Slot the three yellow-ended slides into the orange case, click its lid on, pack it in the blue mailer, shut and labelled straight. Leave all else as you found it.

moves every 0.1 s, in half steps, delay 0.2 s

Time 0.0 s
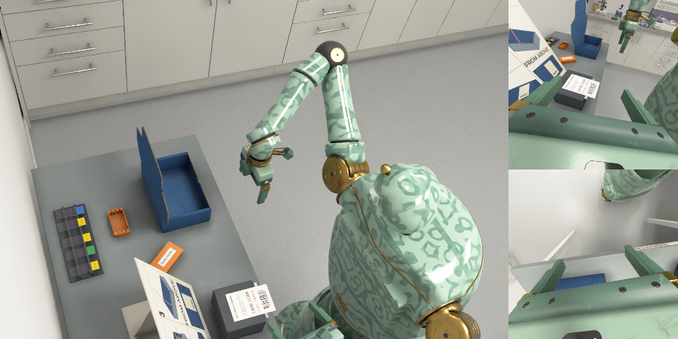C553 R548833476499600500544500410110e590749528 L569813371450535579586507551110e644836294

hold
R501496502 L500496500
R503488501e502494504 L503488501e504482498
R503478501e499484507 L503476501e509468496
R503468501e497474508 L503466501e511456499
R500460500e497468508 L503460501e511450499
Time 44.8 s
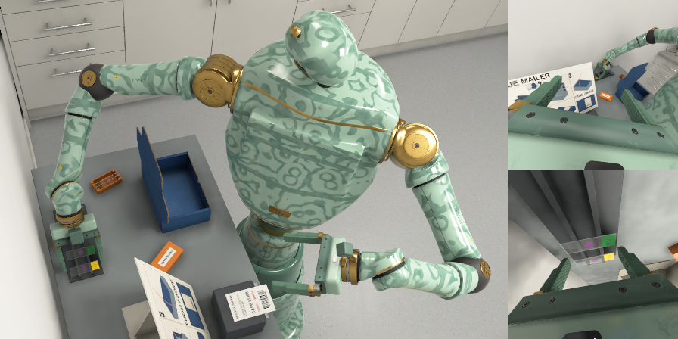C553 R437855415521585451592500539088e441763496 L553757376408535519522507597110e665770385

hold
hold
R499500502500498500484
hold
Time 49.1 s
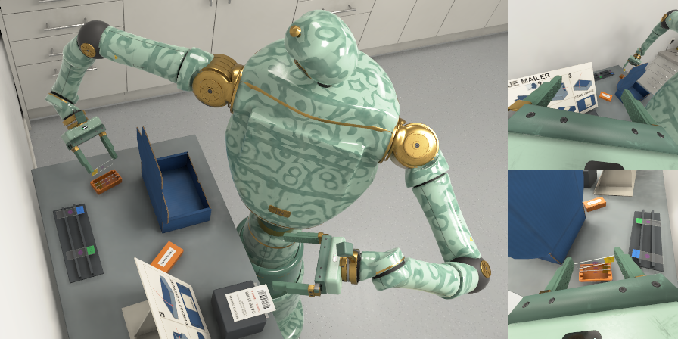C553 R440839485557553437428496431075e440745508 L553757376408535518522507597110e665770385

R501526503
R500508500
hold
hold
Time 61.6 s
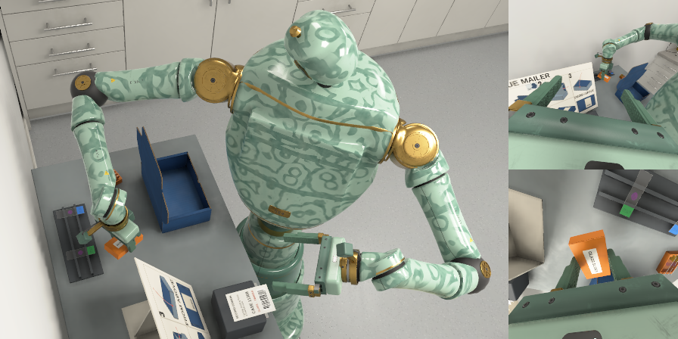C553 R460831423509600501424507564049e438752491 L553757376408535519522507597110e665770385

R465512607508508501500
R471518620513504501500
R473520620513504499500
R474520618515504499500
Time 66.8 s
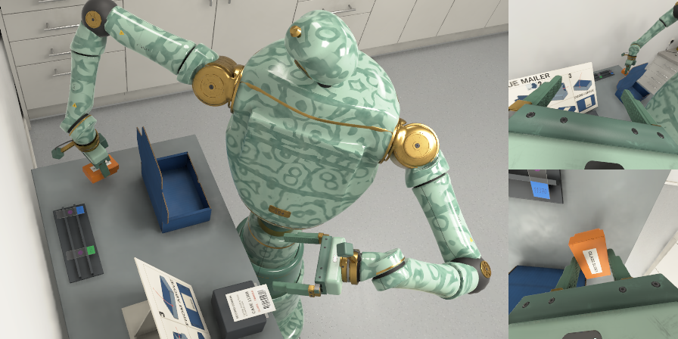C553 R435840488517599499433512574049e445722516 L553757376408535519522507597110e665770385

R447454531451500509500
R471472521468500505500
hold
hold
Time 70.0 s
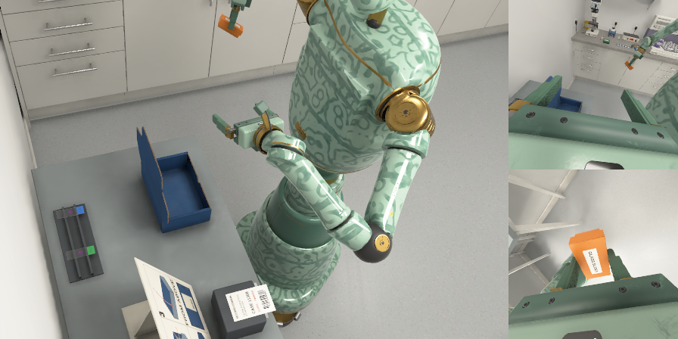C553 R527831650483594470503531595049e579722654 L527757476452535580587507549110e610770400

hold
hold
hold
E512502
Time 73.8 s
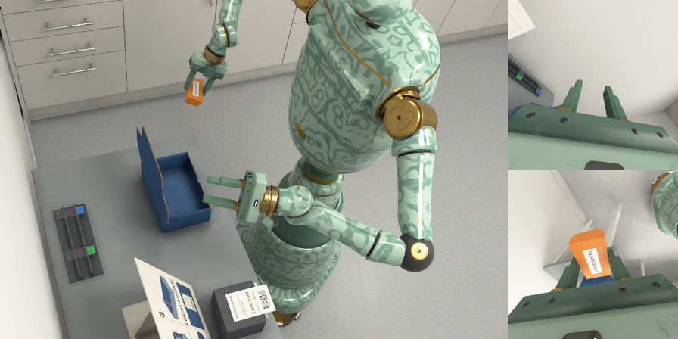C553 R500828556467592478594533497049e531756636 L511769421400500498500408540040e634770396

R494476385492540477500 L474540458541470456500
R492484384493542482500 L477538460541470456500
R491494383491546488500 L479538462541470456500
R491502383492550491500 L480538463543470457500
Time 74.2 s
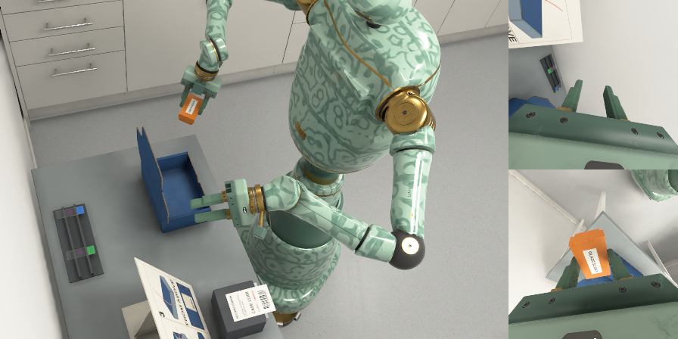C553 R498823530478596481593515466049e517767613 L506778411408535481464407506040e623764395

R489506382492552494500 L481538466543470457500
R488506380494552495500 L482538471543472457500
R489506382492552494500 L482542484543476457500
R489508384492550494500 L482546504544482458500
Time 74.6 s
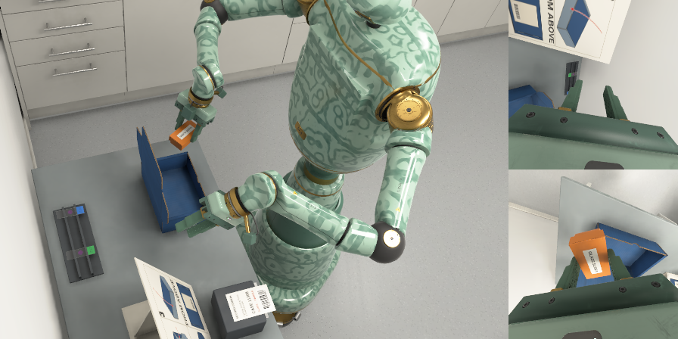C553 R496824504477596485574507433049e511773585 L502787404429567480440427468040e610760396

R485514396494546495500 L482558537547496461500
R480520410494540495500 L482570567552508464500
R475534441494524498500 L483574582555514467500
R470544473 L482570587553516470500
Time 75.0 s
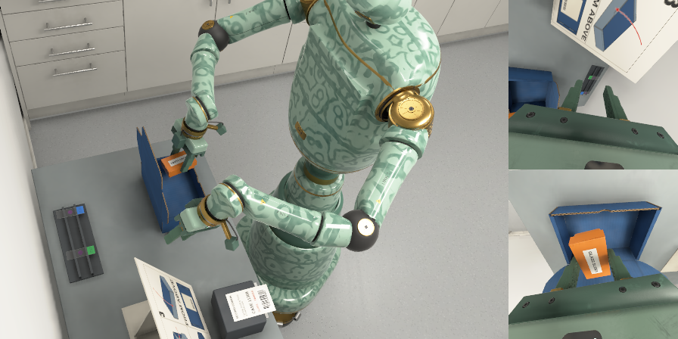C553 R493827481478597489547501412049e513774559 L497800410453588505425464445040e595760403

R478532493 L477556593544512475500
L476538592532508481500
L485520559516504489500
hold
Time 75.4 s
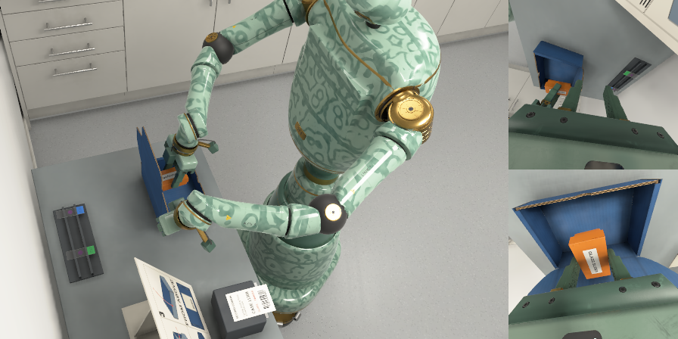C553 R489833477477597488544500410049e516775554 L492813430472588539416498446040e579763416

L503498500500500500500
L502498497
hold
hold
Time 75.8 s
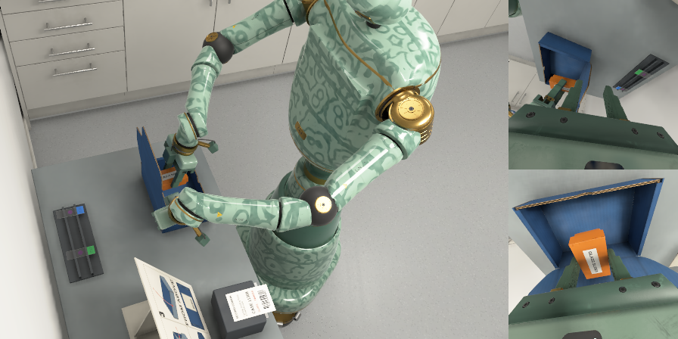C553 R489833477477597488544500410049e516776555 L492814432474588541416500446040e578764418

hold
hold
hold
hold
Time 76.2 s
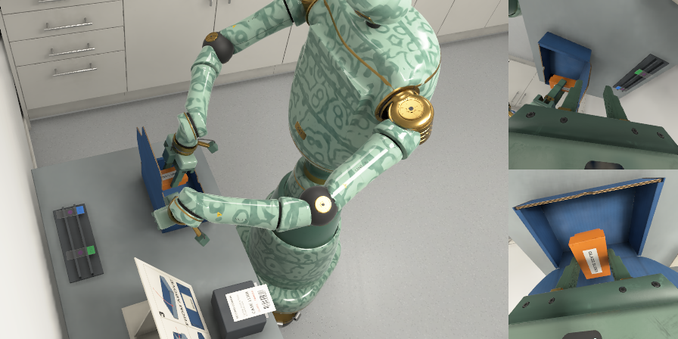C553 R489833477477597488544500410049e516776555 L492814432474588541416500446040e578764418

R502498501
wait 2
R504526505
R504554508500502500500
R505566506
R502562504
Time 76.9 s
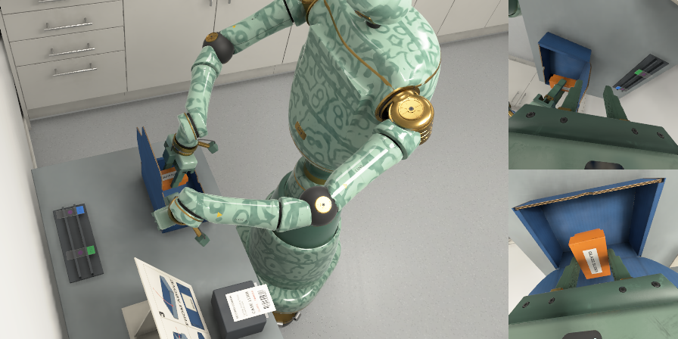C553 R489837478477597489544500410049e517778555 L492814432474588541416500446040e578764418

R502550501
R502532501
R502516501
hold
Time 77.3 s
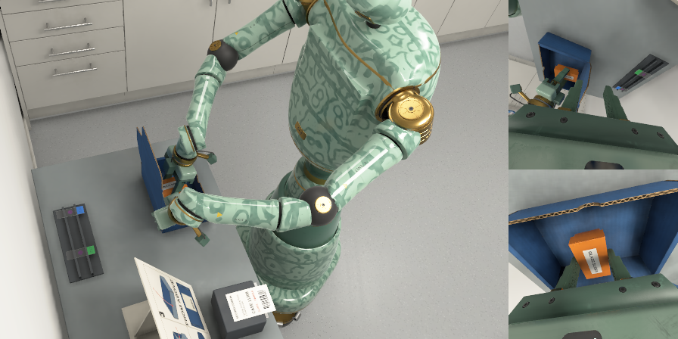C553 R489850479477597489543500410049e521782553 L492814432474588541416500446040e578764418

hold
hold
hold
R500502500
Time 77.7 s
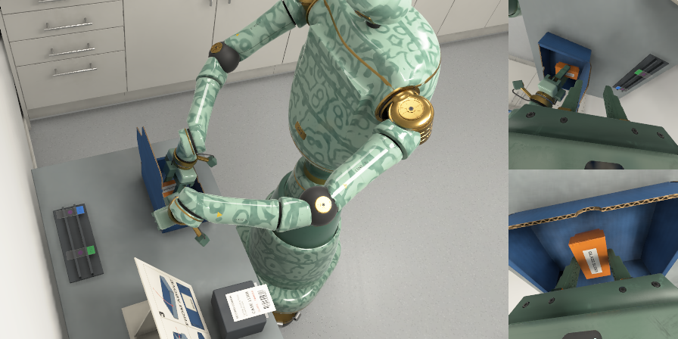C553 R489851479477597489543500410049e521783553 L492814432474588541416500446040e578764418

R500506500
R500508500502502501500
R500508500
R503508500
R502506501
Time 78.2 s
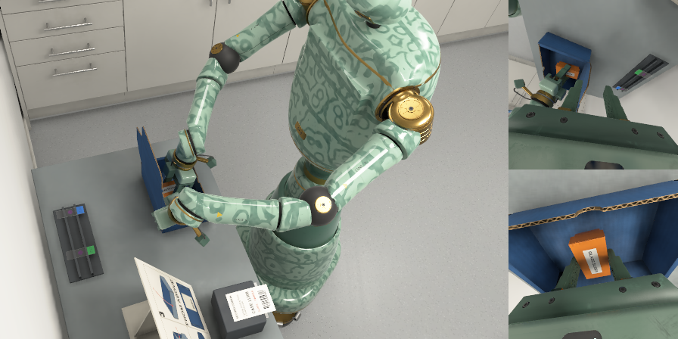C553 R489853479476597490543501410049e522783552 L492814432474588541416500446040e578764418

R502498501
hold
hold
hold
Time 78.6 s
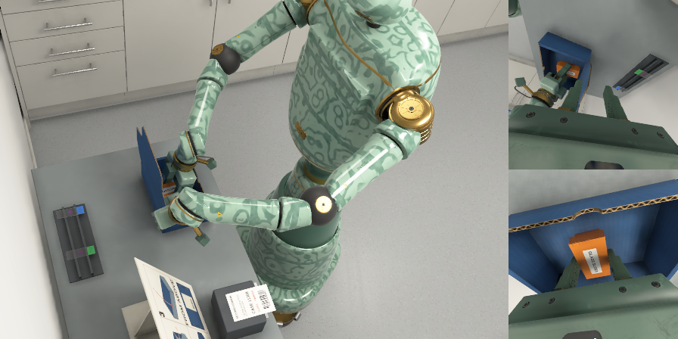C553 R489853479476596489543501410049e522783552 L492814432474588541416500446040e578764418

hold
hold
R502500501500500500512
hold
hold
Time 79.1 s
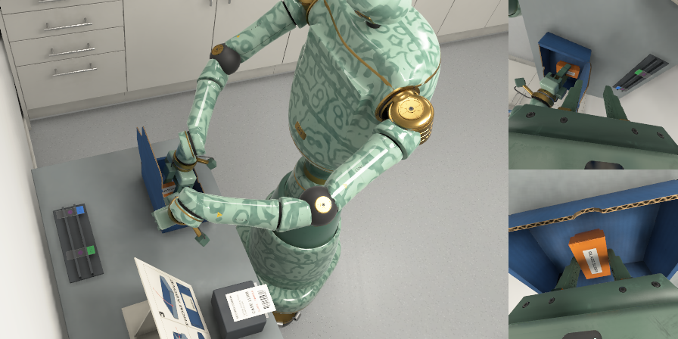C553 R489853479476597490543501410049e522783552 L492814432474588541416500446040e578764418

hold
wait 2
R500472500
R502446501
R502438504
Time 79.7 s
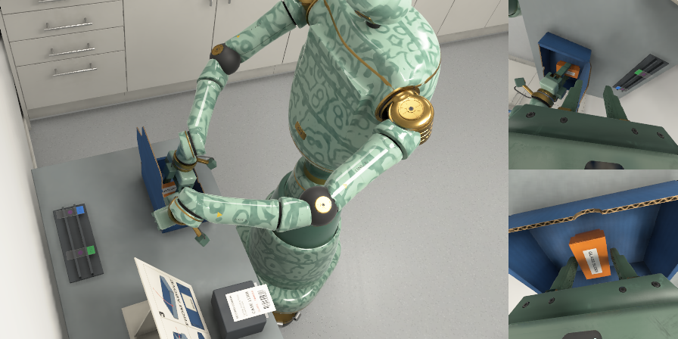C553 R489851479476597490543501409061e521783553 L492814432474588541416500446040e578764418

R503438510500498500500
R511434526497484500500
R521428546495468504500
R527428563492456507500
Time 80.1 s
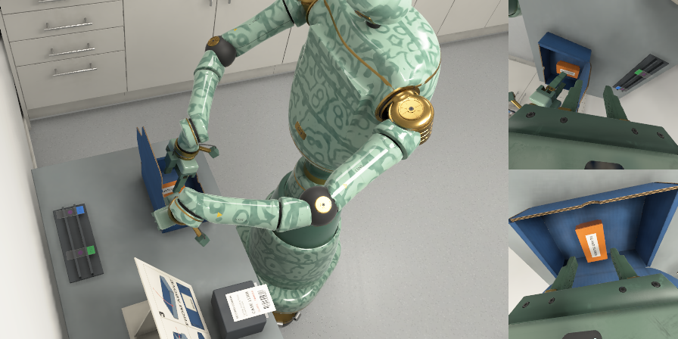C553 R491837481476596487547500412061e516779560 L492814432474587541416500446040e578764418

R527432573492450507500
R510444580495450504500
R487458583497452500500
R465472589500452500500
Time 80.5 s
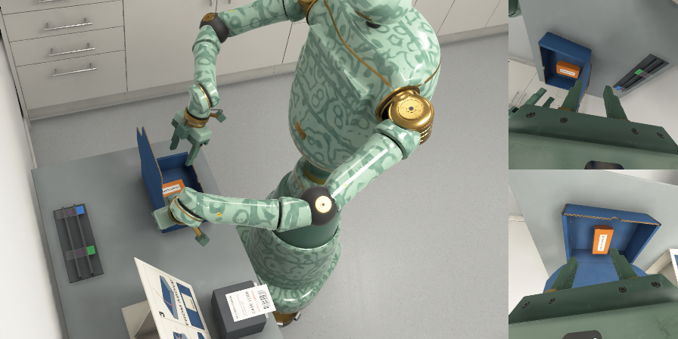C553 R495823496478594474574499433061e512775583 L492814432474588541416500446040e578764418

R452480594501452498500
R447482593501452498500
R445484586501452498500
R438484556496452499500
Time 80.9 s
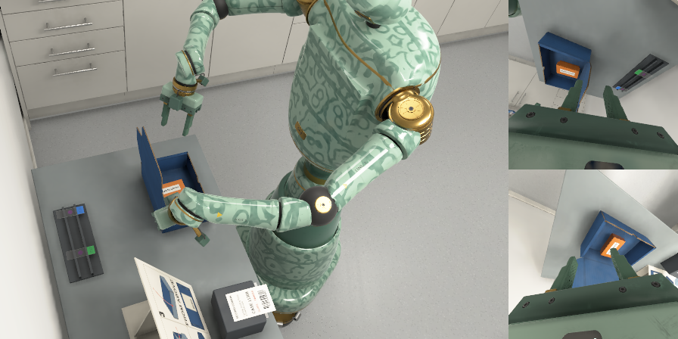C553 R486818516489594468593498464061e513769603 L492814432474588541416500446040e578764418

R430484520489452502500
R421486485485452504500
R419486461482454504500
R442488441485464504500
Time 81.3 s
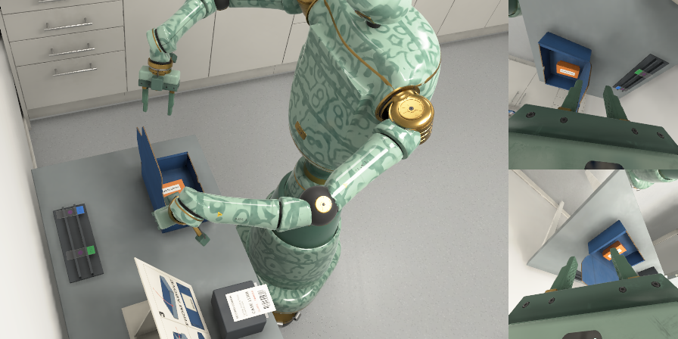C553 R471815522502591460600497500061e512767602 L492814432474588541416500446040e578764418

R469490432488474503500
R489496454495486504500
R498498483
hold
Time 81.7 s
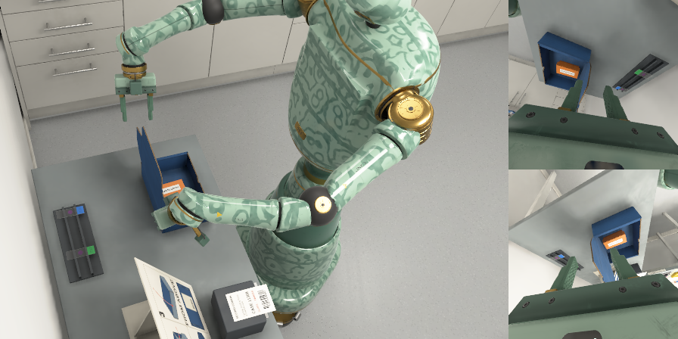C553 R462813511511587453598499520061e509767588 L492814432474588541416500446040e578764418

hold
hold
R501500498500500500500
hold
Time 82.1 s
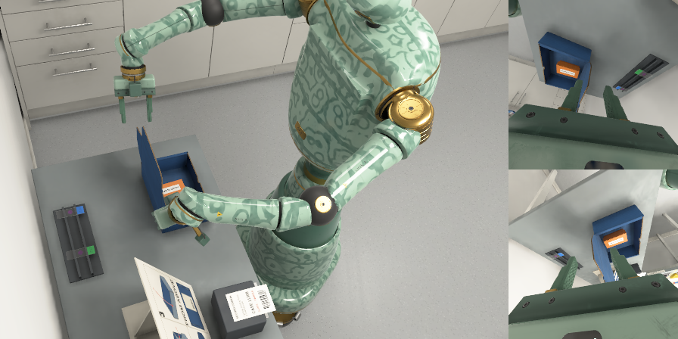C553 R462813510510588453598500521061e508767586 L492814432474588541416500446040e578764418

R502498501
hold
hold
R502514491500500500479 L500514507
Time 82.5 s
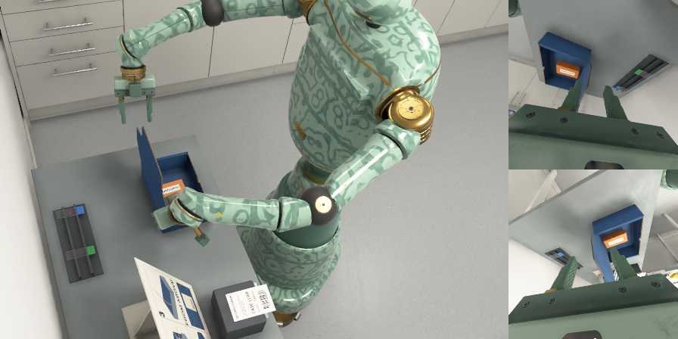C553 R462813510510588453598500521061e508767586 L492814432474588541416500446040e578764418

R506528482 L498528516
R506534479 L498532519
R506534479 L498532519
R506534479499500502500 L498532519
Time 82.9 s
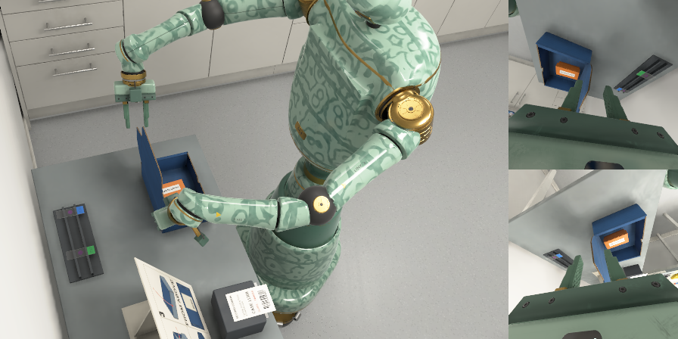C553 R463818507510588453598499521040e509769583 L491818435474588541416500446040e577766419

R506530482 L498530519
R504520491 L499518512
R502506497
hold
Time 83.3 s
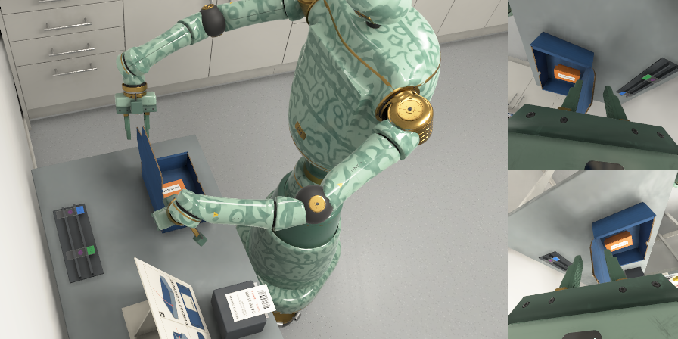C553 R463824503510588453598500521040e510772580 L491825438474588541416500446040e577769422

hold
L503500500
hold
R500498500500498500460 L500500500500500500460
hold
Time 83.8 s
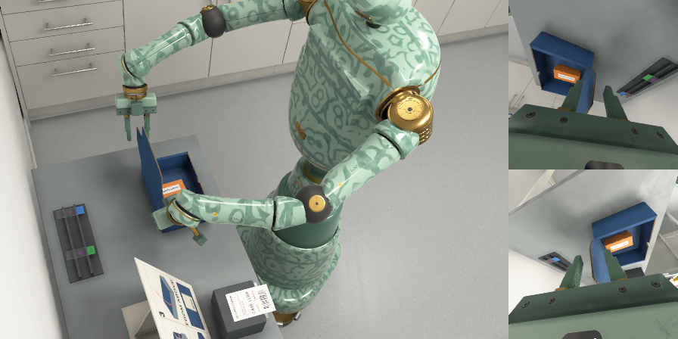C553 R463824503510587453598500521040e510772579 L491824438474588541416500446040e577769422

hold
L502498501
hold
hold
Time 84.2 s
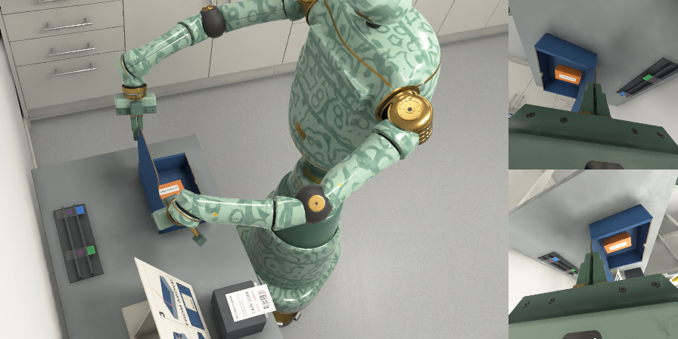C553 R463824503510587453598500522003e510772579 L491825438474588541416500446002e577769422

hold
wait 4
R510500500500516500500 L506498505500484500500
R517500500500532500500 L512498511500470500500
R523498500500536500500 L516498515502464501500
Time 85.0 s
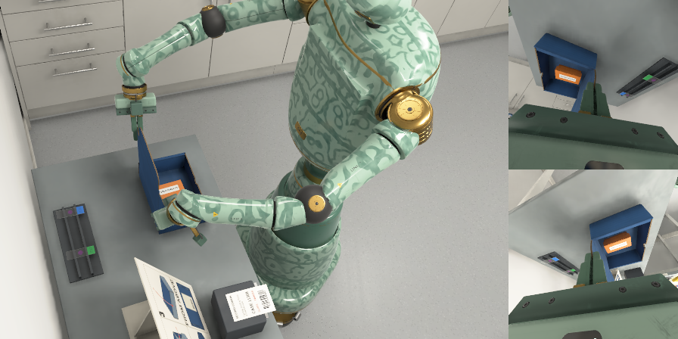C553 R463824503510587452598500520002e510773581 L491825438474588540417500445002e578769421

R523498500500536500500 L515498516502464501500
R521500498500536497500 L514500515502466501500
R522500497500534497500 L512500517502466501500
R524500498498534499500 L514498518502464501500
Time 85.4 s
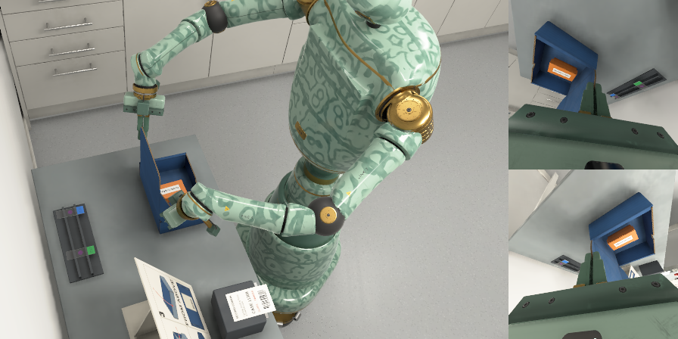C553 R467824504496587452600501493002e512774590 L494824440463587531434499425002e586772414

R522500497498536499500 L514498518502466501500
R519500494498536499500 L510500517502466501500
R518500493498534499500 L505500516502464501500
R516500492497534500500 L505500516500464503500
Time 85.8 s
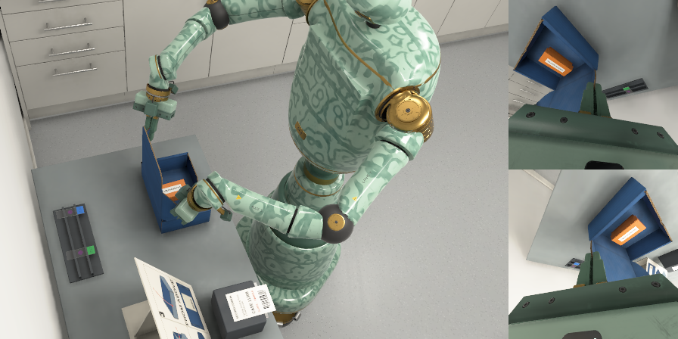C553 R471824504483587454594501466002e514776594 L497824443456587520457499410002e590773412

R516500492499534502500 L507500518500466503500
R517502490498534503500 L507502518502466504500e498506506
R518504489496534505500 L505504516501466506500
R517504490495534504500e505514486 L504504518500468507500
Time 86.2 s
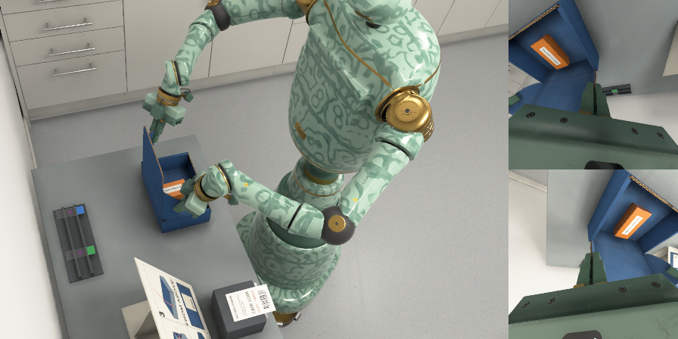C553 R474824503470586460581501442002e515778593 L498824446450587507483499401002e591775413

R517504490494534505500 L504502521500468507500
R517504490492532507500 L504504521499468512500
R518506489492530511500 L506506519499470514500
R518508489490528513500 L508508519500470517500
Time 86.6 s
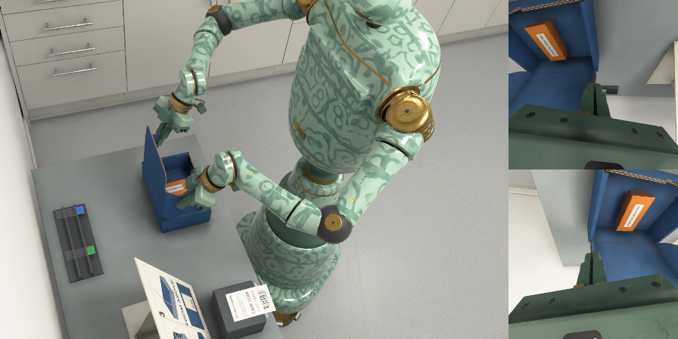C553 R477825501456583467562502422002e517782590 L499825449446584492510497401002e590779416

R520510490486526515500 L508510519498472519500
R520512493486522519500 L508512519496478525500
R521514496485518524500 L511516518495482526500
R521518498484512525500 L514518515493490530500
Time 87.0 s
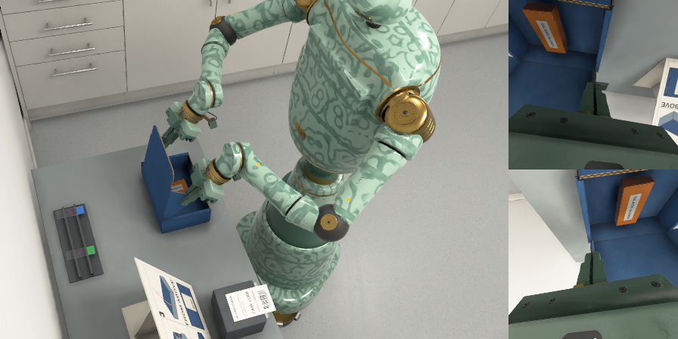C553 R481827500440575473543502410002e522790587 L500827452438575477533498405002e592787421

R520522500483504530500e526524515 L513522512489496532500e528528509
R520524503486498532500e524518518 L514524511488500533500e528524506
R518522503487496530500e522518517 L513522510487502530500e525522506
R514514501491496518500 L510514507491504518500
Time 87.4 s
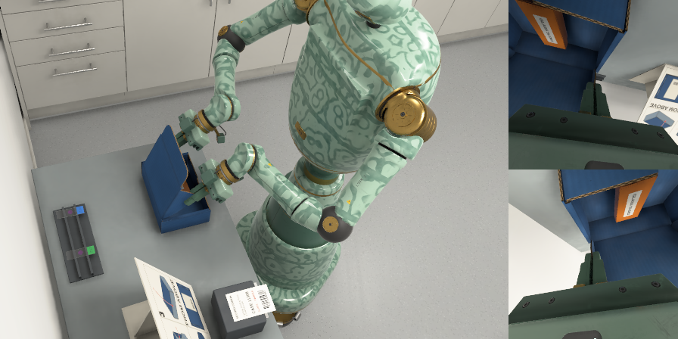C553 R484831500423557471535500407002e529796589 L503831455425557467540501408002e598793424

R508506499 L504506505
hold
hold
R505500496498496499540
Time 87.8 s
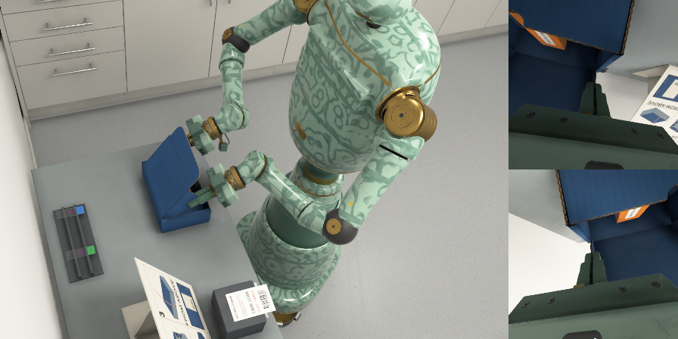C553 R486833501417546468536500407002e531797590 L505833455419547465539501408002e600795425

R511498498498496499540
R530484510500498500537
R548470519501498498500
R553454520504490495500
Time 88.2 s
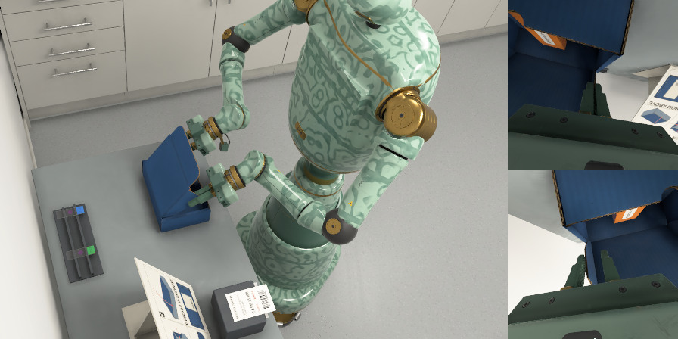C553 R488833501418547467537499407047e532798592 L505833456418547466538501408002e600795424

R547442518506480492500e486474539
R536430512510466487500e463450545
R530420507515456484500e449430547
R528414509517452480500e445416543
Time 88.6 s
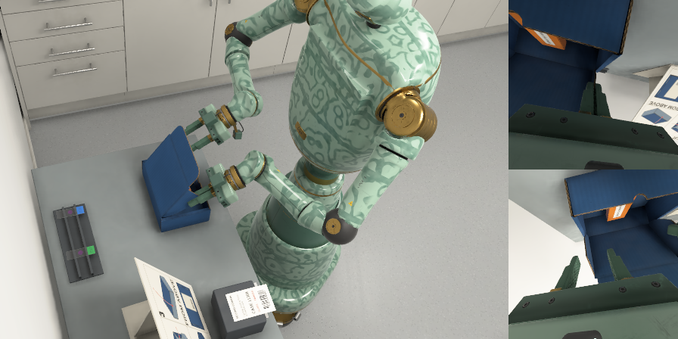C553 R499822505424552460547500412051e529793600 L505833456418547466538501408002e600795424

R528410509517450480500e447406540
R526414505516450479500e453404532
R521420498517452480500
R502432477522454494500
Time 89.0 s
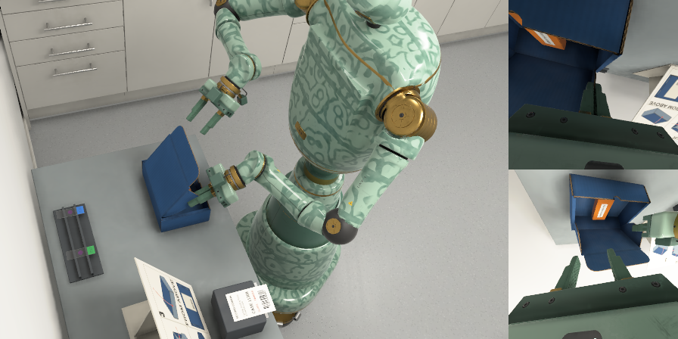C553 R505803507450566444575501434051e519774609 L505833456418547466538501408002e600795424

R479446452527456508500
R461460428531460516500
R450468417532460521500
R446474412530460523500
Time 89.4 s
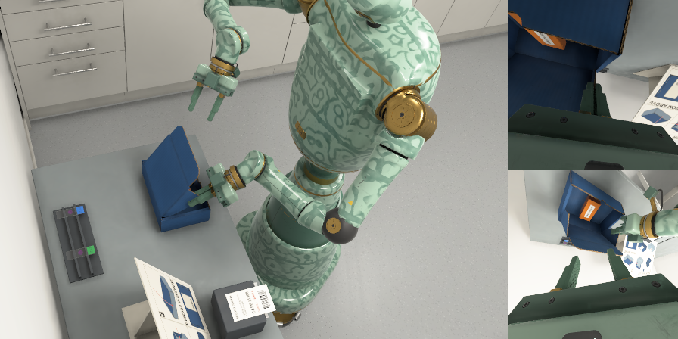C553 R505791502469576443591507459051e511764603 L505833456418547466538500408002e600795425

R445474413529462524500
R445476416531462526500
R449482424532464524500
R471514453536470515500
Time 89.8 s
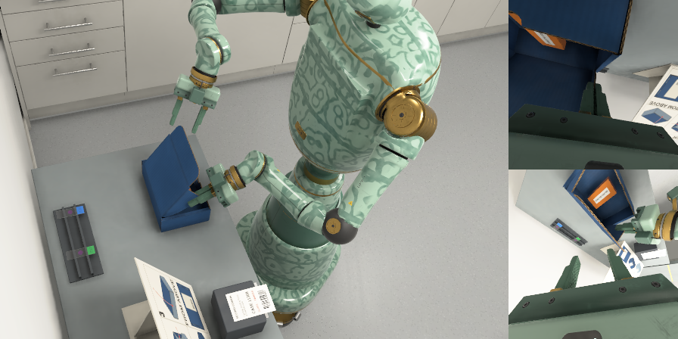C553 R492785481472584454595530496051e504753573 L505833456418547466538500408002e600795425

R492550487541476506500
R510580517546482499500
R520588530548486496500
R516558522531492496500
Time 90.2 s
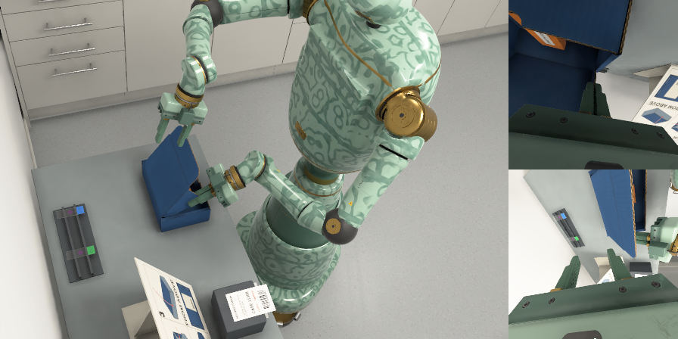C553 R487791473473593474590534527051e506751558 L505833456418547466538500408002e600795425

R508520509511498498500
R502502504
hold
hold
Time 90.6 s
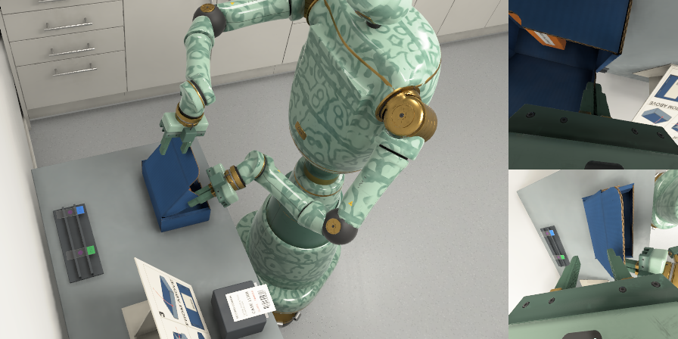C553 R490801477476597491589526537051e507752554 L505833456418547466538500408002e600795425

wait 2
R506504509499504502500
R514512518496506502500
R521522518498506499500
R524530515501502496500
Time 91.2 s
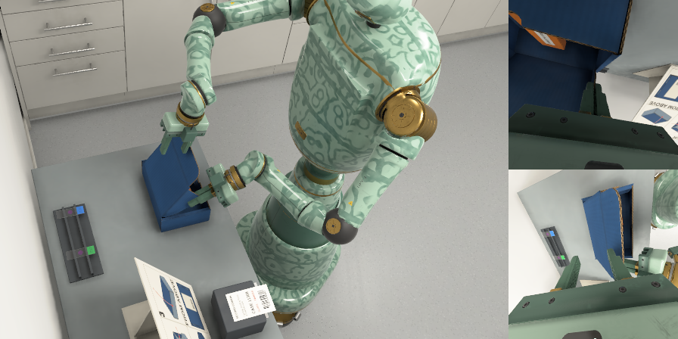C553 R491802478475596491590527535051e507753556 L505833456418547466538500408002e600795425

R520538510503500492500
R514546508504500491500
R506548505506500489500
R499546502506500489500
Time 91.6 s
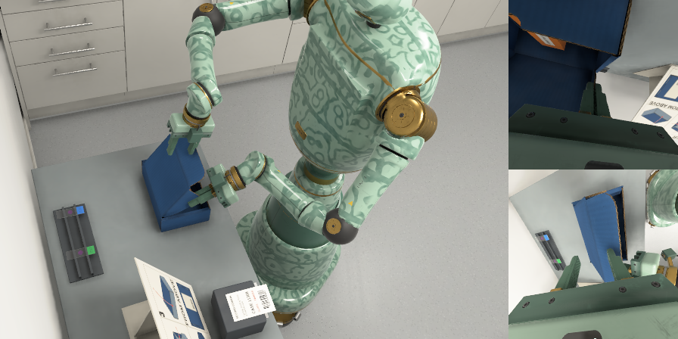C553 R495808480479597491591523534050e507756558 L505834456418546466538500408002e600795425

R491542498506500489500
R490536497504500491500
R493524500
R497514500
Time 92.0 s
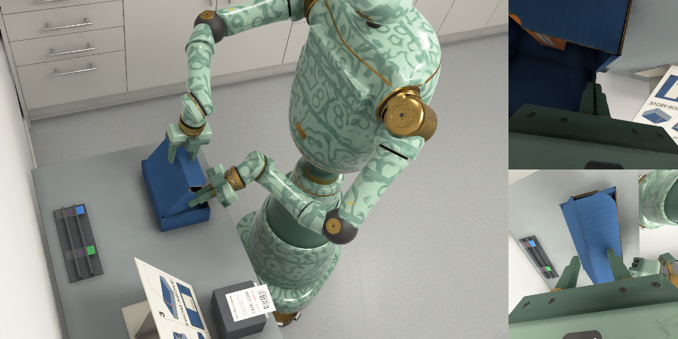C553 R495815480486599494593515534051e509759556 L505833456418546466538500408002e600795425

hold
hold
R494510501501498498486
R493518500502498497500
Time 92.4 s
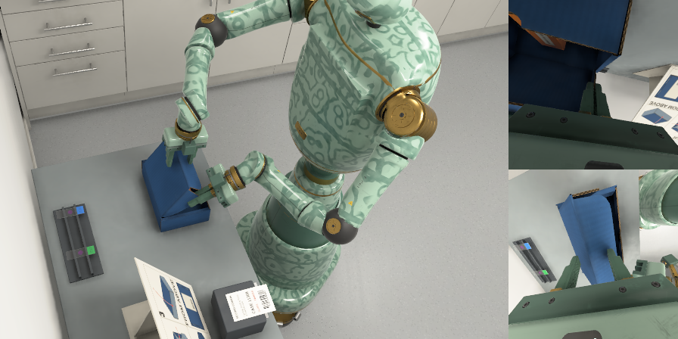C553 R495818480489599495593512534051e509761555 L505833456418546466538500408002e600795425

R490520500502500497500
R491522498502500497500
hold
hold
